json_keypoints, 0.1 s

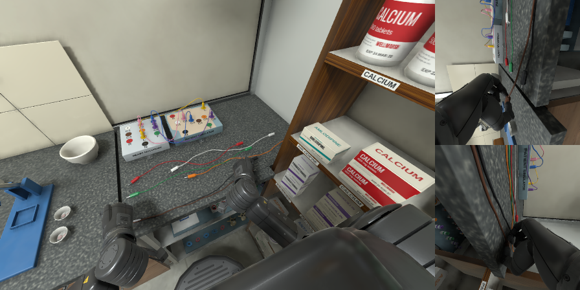R 355 -292 3, 12 -74 -67, 99 10 7, 1, tips 17 34 106, 19 58 108, 7 43 68, -10 40 60, -21 40 55. L 334 208 38, 32 67 -67, -93 37 -8, 2, tips 17 -34 106, 18 -58 108, 6 -45 64, -10 -43 56, -22 -42 51. Base. Camera 63 -29 571, 62 -25 -74, -37 -93 0
{"right": {"points": [340.6, -204.0, 82.4, 344.9, -293.4, 1.7, 366.1, -291.2, 3.3], "thumb": [16.9, 34.2, 105.7], "index": [19.4, 57.7, 107.6], "middle": [6.7, 43.4, 67.6], "ring": [-9.6, 39.9, 60.0], "little": [-21.1, 40.0, 54.5]}, "left": {"points": [295.0, 127.7, 118.3, 323.6, 212.4, 37.5, 344.2, 204.2, 39.2], "thumb": [17.2, -33.8, 106.3], "index": [18.3, -57.5, 108.1], "middle": [6.2, -44.6, 63.7], "ring": [-10.1, -42.5, 56.1], "little": [-21.8, -41.7, 51.0]}, "base": [0.0, 0.0, 0.000]}

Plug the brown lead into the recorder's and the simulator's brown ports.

{"right": {"points": [340.9, -202.7, 86.3, 345.6, -291.9, 5.5, 365.5, -289.9, 7.0], "thumb": [18.5, 41.9, 102.3], "index": [20.4, 49.1, 103.0], "middle": [6.7, 43.4, 65.0], "ring": [-9.6, 39.9, 58.6], "little": [-20.9, 40.2, 53.2]}, "left": {"points": [298.2, 127.6, 124.8, 327.5, 211.7, 43.7, 346.6, 204.1, 45.3], "thumb": [17.4, -37.8, 104.3], "index": [19.6, -53.5, 106.2], "middle": [6.2, -44.4, 63.1], "ring": [-10.2, -42.7, 55.8], "little": [-21.4, -41.7, 51.0]}}
